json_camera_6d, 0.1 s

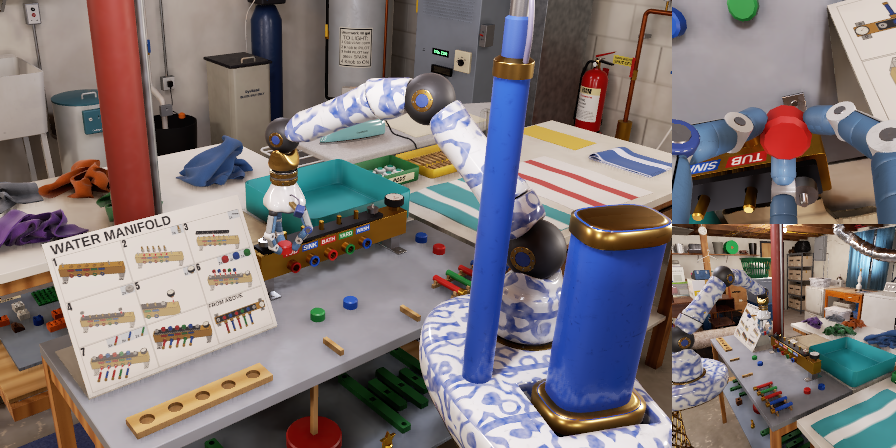R -113 46 1578, -1 91 41, -100 -5 9, 27, tips 0 -21 146, 20 11 146, -18 10 146. Base. Camera 856, 2 -91 -41
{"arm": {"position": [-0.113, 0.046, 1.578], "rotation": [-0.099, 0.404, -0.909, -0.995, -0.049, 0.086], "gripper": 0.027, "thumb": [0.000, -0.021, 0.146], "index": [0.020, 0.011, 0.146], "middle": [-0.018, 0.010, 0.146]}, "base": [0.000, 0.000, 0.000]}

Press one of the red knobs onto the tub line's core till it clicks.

{"arm": {"position": [-0.117, 0.014, 1.616], "rotation": [0.028, 0.414, -0.910, -1.000, -0.002, -0.031], "gripper": 0.012, "thumb": [0.000, -0.001, 0.135], "index": [-0.006, -0.003, 0.130], "middle": [0.007, -0.004, 0.130]}, "base": [0.000, 0.000, 0.000]}
